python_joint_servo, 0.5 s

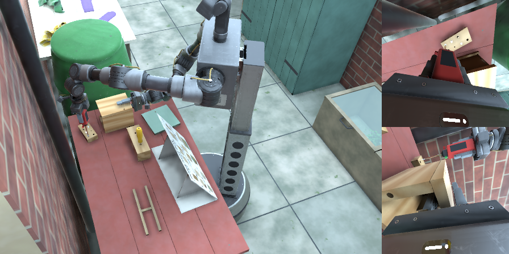R joints 27 15 -83 88 44 -13 -61, 552 39 130, 85 52 -1, 1 1 100, 34. L joints 93 0 -135 33 -64 38 -50, 694 201 189, 0 0 -100, -1 -100 0, 42. Torso joints 836. Base. Camera 40 1386 1576, 6 -66 -75, -99 -13 4
right.servo_j([0.476, 0.261, -1.447, 1.536, 0.762, -0.231, -1.059])
right.gripper.move(0.034)
left.servo_j([1.623, -0.002, -2.352, 0.584, -1.122, 0.662, -0.864])
left.gripper.move(0.042)
torso.move(0.836)
base.move(0.000, 0.000, 0.000)

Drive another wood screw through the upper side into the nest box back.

right.servo_j([0.476, 0.262, -1.448, 1.537, 0.762, -0.231, -1.060])
left.servo_j([1.621, -0.003, -2.354, 0.582, -1.121, 0.663, -0.864])
left.gripper.move(0.032)
